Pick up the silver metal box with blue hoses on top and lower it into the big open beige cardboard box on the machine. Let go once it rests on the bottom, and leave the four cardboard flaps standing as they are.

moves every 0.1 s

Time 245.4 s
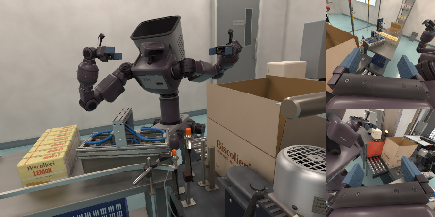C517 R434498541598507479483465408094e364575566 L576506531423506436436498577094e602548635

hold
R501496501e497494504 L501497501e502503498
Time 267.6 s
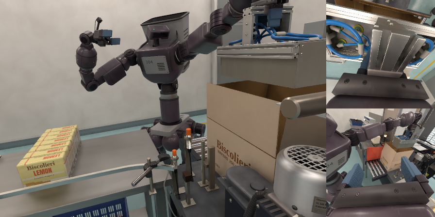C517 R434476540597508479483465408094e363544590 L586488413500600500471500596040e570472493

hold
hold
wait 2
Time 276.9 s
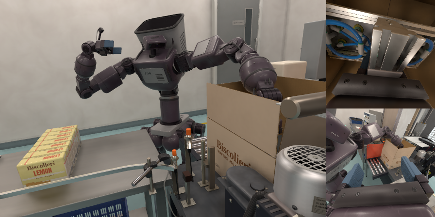C517 R434490540597508479483465408094e353556585 L593593416500600499471501596040e590506492

L500500502
L500501502
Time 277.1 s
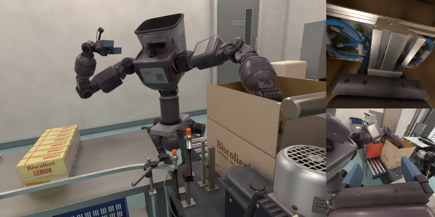C517 R434490541597508479483465408094e353556586 L593593416500600500471500596040e590506492

hold
hold
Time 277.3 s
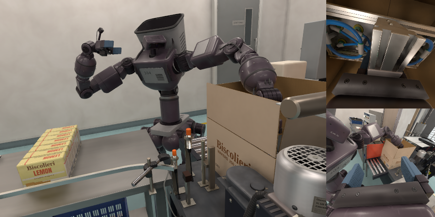C517 R434490540597508479483465408094e353556586 L593593416500600500471500596040e590506492

hold
L500499502
L499502502500500500528
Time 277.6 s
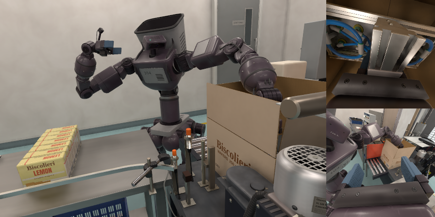C517 R434490540597508479483466408094e353557586 L593593416500600500471500596040e590506492

L499501502
hold
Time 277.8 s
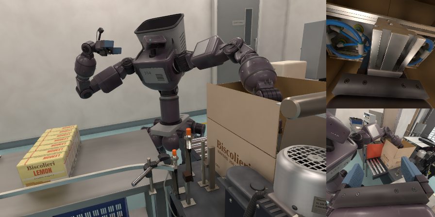C517 R434490540597508479483465408094e353556586 L593593416500600499471501596040e590506492

hold
hold
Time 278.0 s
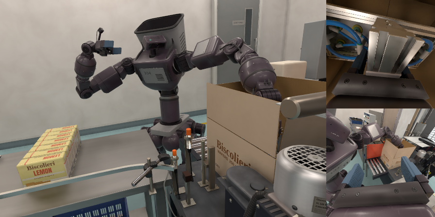C517 R434490540597508479483466408094e353556586 L593594416500600500471500596068e590506492

hold
L500498500500500500526
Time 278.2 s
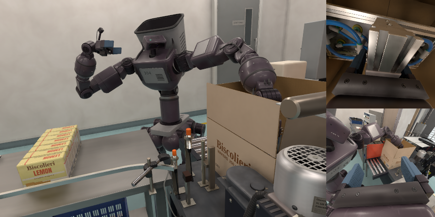C517 R434490541597508479483465408094e353556585 L593594416500600500471500596068e590506492

L500493500
L500486500
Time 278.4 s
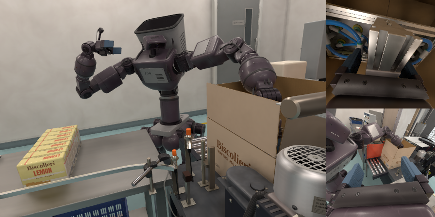C517 R434490540597508479483465408094e353556585 L593593416500600500471500596094e591505492

L501477500
L500468500
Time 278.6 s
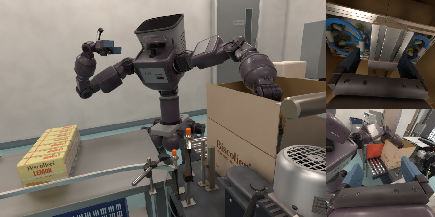C517 R434490541597508479483465408094e353556585 L593588416500600500471500596094e592504494

L500459500
L500453500
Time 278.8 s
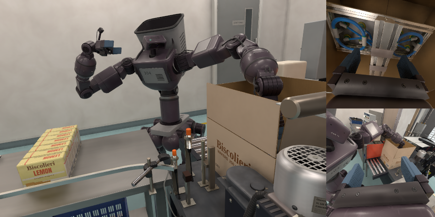C517 R434490540597508479483465408094e353556585 L593580416500600500472500596094e594501496

L500450500
L500450500
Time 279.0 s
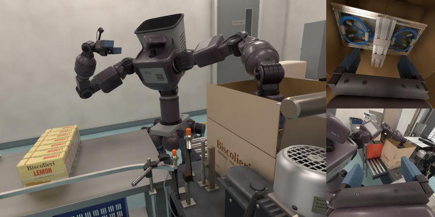C517 R434490541597508479483465408094e353556585 L593569417500600500472500596094e597498499

L500449499
L500449500
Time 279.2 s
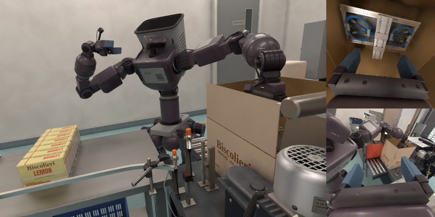C517 R434490541597508479483465408094e353556585 L593558417500600500472500596094e598496501

L500449501
L499449502
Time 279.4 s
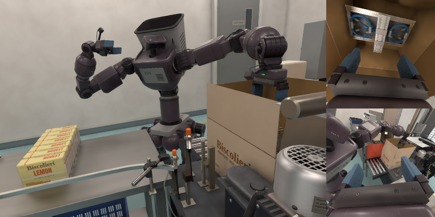C517 R434490541597508479483465408094e353556585 L593550417500600500472500596094e599495503

L498450506
L496452511
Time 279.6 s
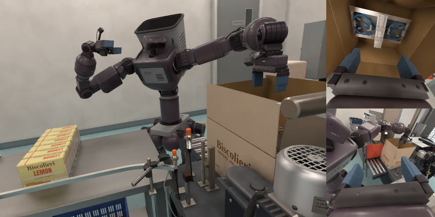C517 R434490540597508479483465408094e353556585 L593536418500600500472500596094e600494504

L495455518
L493459522
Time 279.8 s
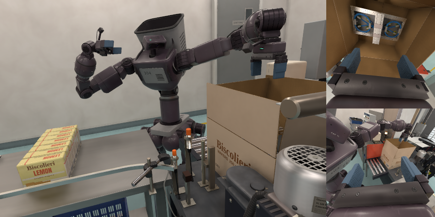C517 R434490541597508479483465408094e353556585 L592526422500600500472500596094e602493506

L493466522500499500500
L494474519
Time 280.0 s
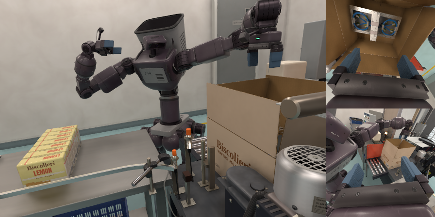C517 R434490541597508479483465408094e353556585 L590519426500600499471501596094e604493509

L496482514
L497488509
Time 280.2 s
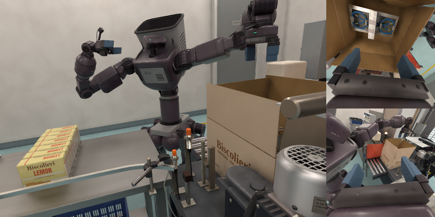C517 R434490541597508479483465408094e353556585 L590515429500600499471501596094e606493511

L498495505
hold
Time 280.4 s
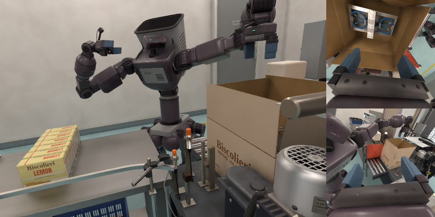C517 R434490541597508479483465408094e353556585 L589513431500600500471500596094e606493511

hold
hold
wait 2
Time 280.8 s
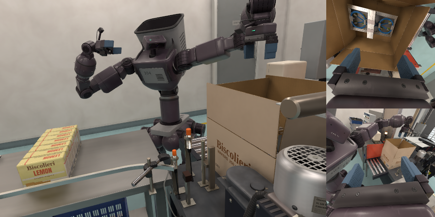C517 R434490541597508479483465408094e353556585 L589513431500600500471500596094e606493511

L500501498
L500501497
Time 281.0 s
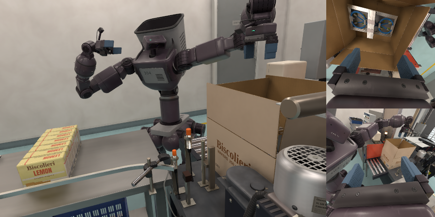C517 R434490541597508479483465408094e353556585 L589513431500600500471500596094e606493511

L500501498
hold
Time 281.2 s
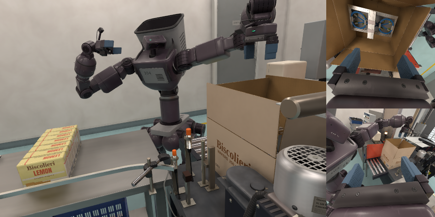C517 R434490541597508479483465408094e353556585 L589514430500600500471500596094e606493511

hold
hold
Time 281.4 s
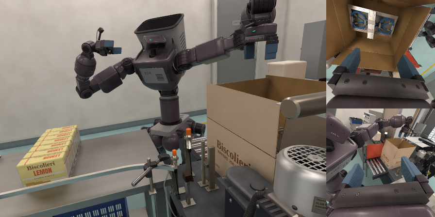C517 R434490541597508479483465408094e353556585 L589514430500600500471500596094e606493511

hold
hold
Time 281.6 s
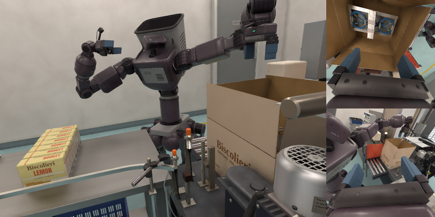C517 R434490541597508479483465408094e353556585 L589514430500600500471500596094e606493511

hold
hold
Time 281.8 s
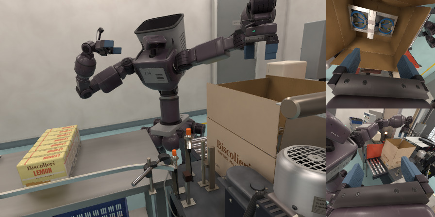C517 R434490541597508479483465408094e353556585 L589514430500600500471500596094e606493511

done
